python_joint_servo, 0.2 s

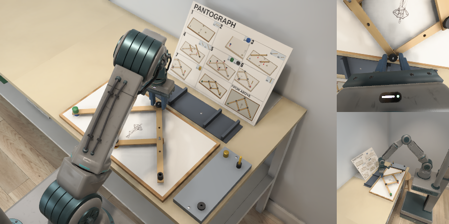R joints -1 43 26 100 -26 44 -153, 558 179 852, 0 -1 -100, -23 97 -1, 33. Torso joints 497. Camera -96 -452 1853, 49 44 -76, 65 -76 -2
arm.servo_j([-0.021, 0.742, 0.451, 1.737, -0.448, 0.766, -2.677])
arm.gripper.move(0.033)
torso.move(0.497)

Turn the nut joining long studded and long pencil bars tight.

arm.servo_j([0.010, 0.754, 0.491, 1.733, -0.474, 0.778, -2.792])
arm.gripper.move(0.013)
